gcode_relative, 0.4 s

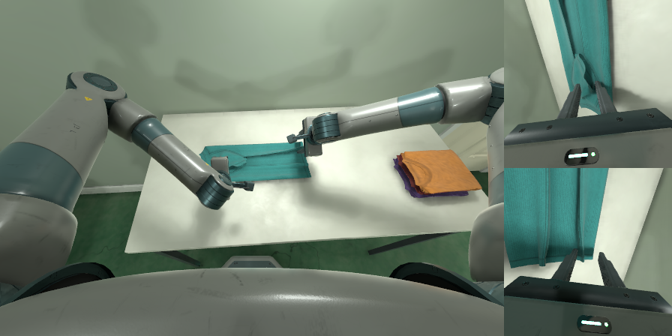R 623 -200 37, 50 3 -86, 86 5 50, 52. L 504 99 40, 71 4 -71, -71 -4 -71, 36. Base. Head 0 57. Camera 125 -1 636, 54 0 -84, 0 -100 0

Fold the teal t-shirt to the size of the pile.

T1 G91 G1 X-7.4 Y0.3 Z6.6 A-0.7 B11.4 C-0.1 S60.0
T2 G91 G1 X-8.2 Y-0.8 Z1.2
